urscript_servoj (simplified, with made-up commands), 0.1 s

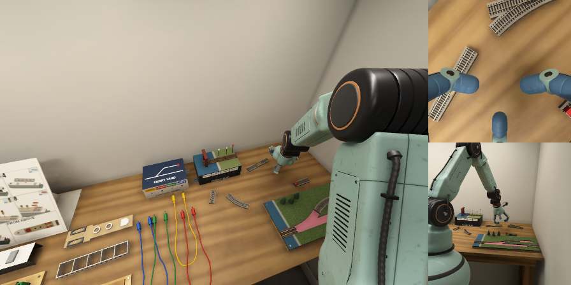R joints 21 27 112 -2 10 141, 503 -216 71, 37 -19 -91, -89 -37 -28, 48, tips 0 -32 133, 27 16 133, -27 16 133. Torso joints 285. Base. Camera 54 194 682, 72 -14 -68, -20 -98 0
servoj([0.3746, 0.4651, 1.9577, -0.0267, 0.1760, 2.4550])
rq_move(170)
set_thumb([0.000, -0.032, 0.133])
set_index([0.027, 0.016, 0.133])
set_middle([-0.027, 0.016, 0.133])
set_torso([0.285])
set_base([0.000, 0.000, 0.0000])

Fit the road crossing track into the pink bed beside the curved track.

servoj([0.3062, 0.5291, 1.8024, 0.0265, 0.3878, 2.4675])
rq_move(169)
set_thumb([0.000, -0.033, 0.133])
set_index([0.028, 0.016, 0.133])
